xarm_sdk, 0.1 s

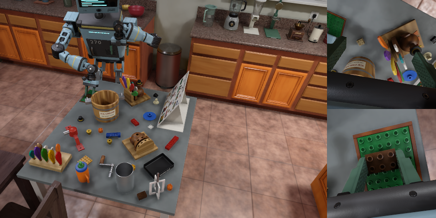R 568 -14 39, 46 -10 -88, -21 -98 0, 47. L 411 215 344, 0 0 -100, 0 100 0, 110. Base. Camera 2114 554 1202, -78 2 -63, -3 100 7
right.set_servo_cartesian([568.0, -13.6, 39.2, 179.9, -28.3, -11.9])
right.set_gripper_position(361)
left.set_servo_cartesian([410.8, 214.8, 344.3, -179.9, 0.1, -180.0])
left.set_gripper_position(850)
base.move(0.0, 0.0, 0.0)

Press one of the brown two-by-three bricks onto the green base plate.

right.set_servo_cartesian([570.2, -14.1, 31.8, 180.0, -28.4, -11.9])
right.set_gripper_position(284)
left.set_servo_cartesian([410.7, 214.8, 344.4, -179.9, 0.1, -180.0])
